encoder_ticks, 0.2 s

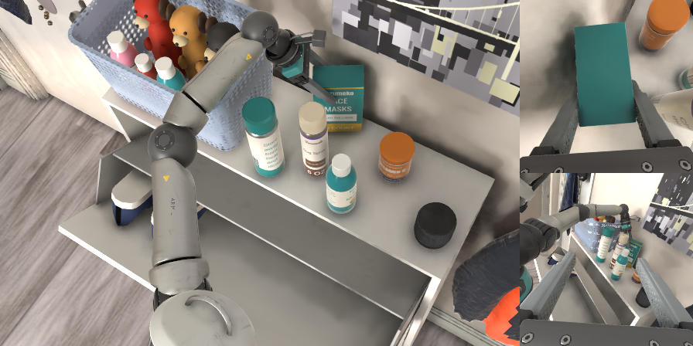R joints 62 35 -5 109 -49 84 -27, 296 -71 1632, -18 98 -11, 96 20 17, 80. L joints -7 100 15 55 -62 80 -48, 381 596 1419, 53 -15 -83, -27 -96 0, 54. Torso joints 554. Camera 203 -140 2555, -1 45 -89, 97 -21 -11
2752,2450,1993,3284,1495,3009,1735,80,1969,3184,2224,2677,1342,2953,1506,54,554

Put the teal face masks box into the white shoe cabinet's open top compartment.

2752,2451,1994,3285,1496,3009,1736,80,1986,3202,2240,2645,1365,3010,1435,51,554
